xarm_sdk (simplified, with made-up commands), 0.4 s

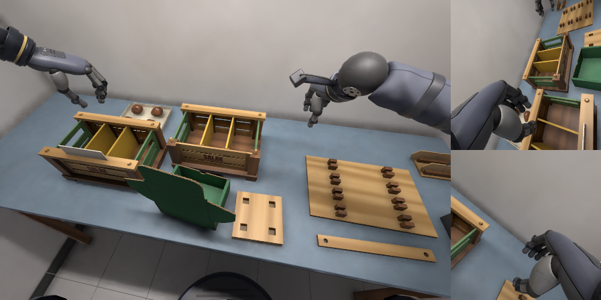R 557 -241 221, 3 -2 -100, 99 -13 3, 49, tips 15 15 124, 21 79 126, 4 79 125, -12 79 121, -28 81 109. L 540 340 286, 0 0 -100, -54 84 0, 24, tips 15 -27 124, 21 -67 126, 4 -66 125, -12 -67 122, -27 -69 109. Base. Head 0 52. Camera 125 -1 604, 62 0 -78, 0 -100 0
right.set_servo_cartesian([556.9, -241.4, 220.8, 178.2, 0.9, 82.7])
right.set_gripper_position(430)
right.move_thumb(15.3, 15.1, 124.3)
right.move_index(20.9, 78.7, 125.5)
right.move_middle(3.5, 78.6, 125.3)
right.move_ring(-12.1, 79.0, 121.1)
right.move_little(-27.5, 81.0, 108.9)
left.set_servo_cartesian([540.3, 340.0, 285.7, -179.9, 0.2, -147.1])
left.set_gripper_position(212)
left.move_thumb(15.2, -27.3, 124.3)
left.move_index(20.8, -66.6, 125.6)
left.move_middle(3.9, -65.9, 125.4)
left.move_ring(-12.3, -67.2, 121.7)
left.move_little(-27.2, -69.4, 109.5)
base.move(0.0, 0.0, 0.0)
head.move(0.0, 51.6)

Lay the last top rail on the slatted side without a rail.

right.set_servo_cartesian([539.9, -279.6, 216.2, 180.1, 0.1, 82.5])
right.set_gripper_position(432)
right.move_thumb(15.4, 15.2, 124.3)
right.move_index(20.9, 78.9, 125.1)
right.move_middle(3.6, 78.6, 125.3)
right.move_ring(-12.1, 79.2, 121.2)
right.move_little(-27.5, 81.1, 108.8)
left.set_servo_cartesian([540.5, 340.7, 285.1, -180.0, 0.2, -147.1])
left.set_gripper_position(213)
left.move_thumb(15.4, -27.2, 124.0)
left.move_middle(4.4, -65.4, 124.9)
left.move_ring(-12.4, -67.6, 121.7)
left.move_little(-27.1, -69.7, 109.5)
head.move(0.1, 51.6)
